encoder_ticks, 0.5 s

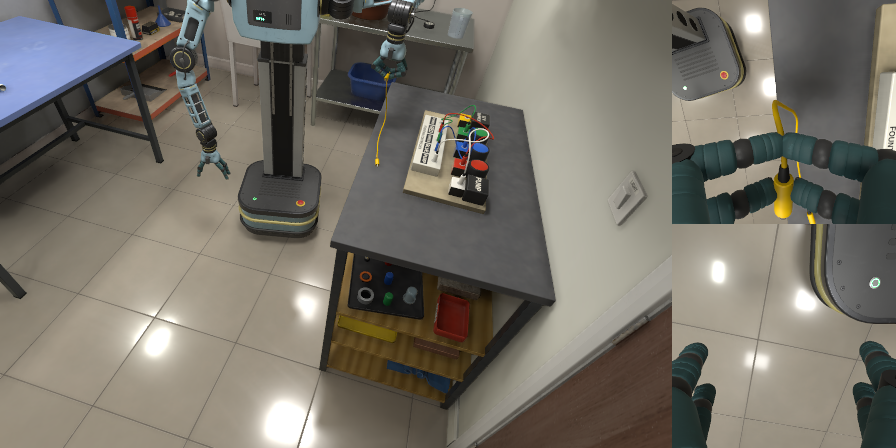R joints 19 30 -103 47 -137 19 149, 202 -291 449, 0 0 -100, 0 100 0, 112, tips 19 -66 131, 19 66 131, -19 66 131, -19 -66 131. L joints 60 114 -56 129 103 -92 -89, 279 431 1032, -8 2 -100, 31 95 0, 0, tips 19 4 107, 19 -6 107, -19 -11 107, -19 11 108. Torso joints 714. Base. Camera 1591 243 1612, -70 4 -72, -4 99 9
2266,2388,881,2580,492,2260,3748,112,19,-66,131,19,66,131,-19,66,131,-19,-66,131,2728,3343,1408,3519,3218,1004,1033,0,19,4,107,19,-6,107,-19,-11,107,-19,11,108,714,0,0,2048

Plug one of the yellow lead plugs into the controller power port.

2267,2387,880,2579,496,2260,3745,112,19,-66,131,19,66,131,-19,66,131,-19,-66,131,2727,3341,1408,3517,3217,1003,1033,0,19,-6,98,19,9,93,-19,6,93,-19,-6,93,714,-42,-3,2048
